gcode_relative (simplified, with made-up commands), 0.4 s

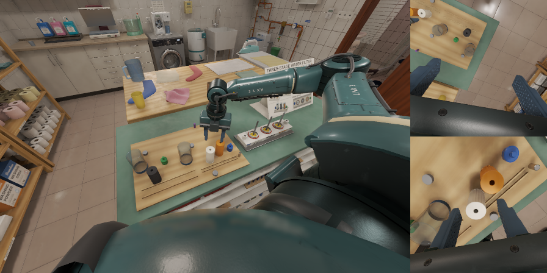R 405 -303 139, 1 0 -100, -69 -73 -1, 54. L 416 29 569, 0 0 -100, 0 100 0, 110. Base. Head -34 46. Camera 96 -45 561, 57 -39 -72, -57 -82 0

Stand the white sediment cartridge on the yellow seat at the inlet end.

T1 G91 G1 X-6.4 Y18.7 Z-18.5 A0.4 B0.0 C1.1 S54.4
